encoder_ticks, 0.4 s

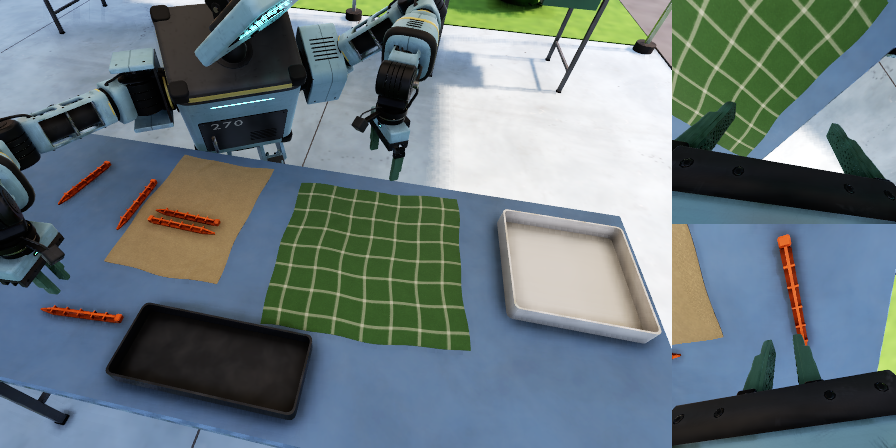R joints 129 59 -81 78 91 -104 -45, 565 -454 86, 0 1 -100, 90 -44 0, 23. L joints 0 136 42 105 126 -80 -49, 482 287 149, 0 0 -100, -100 0 0, 110. Torso joints 317. Base. Camera 1120 -78 750, -60 23 -76, 33 94 3
3521,2721,1122,2931,3078,862,1539,23,2052,3600,2522,3242,3484,1136,1488,110,317,0,0,2048

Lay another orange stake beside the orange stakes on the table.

3476,2669,1117,2863,3055,912,1513,42,2052,3599,2522,3244,3484,1136,1489,110,317,0,0,2048
